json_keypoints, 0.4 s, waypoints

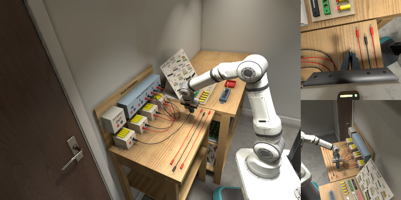R 411 -318 57, -15 -31 -94, -89 46 0, 9. Base. Camera 454 681 821, 18 -81 -55, -98 -14 -12
{"arm": {"points": [429.2, -280.8, 169.4, 423.7, -324.3, 56.8, 397.8, -310.9, 56.7]}, "base": [0.0, 0.0, 0.000]}

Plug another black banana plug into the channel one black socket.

{"arm": {"points": [470.8, -251.1, 223.0, 479.4, -292.9, 110.4, 459.4, -292.1, 110.4]}, "base": [0.1, 0.0, 0.000]}
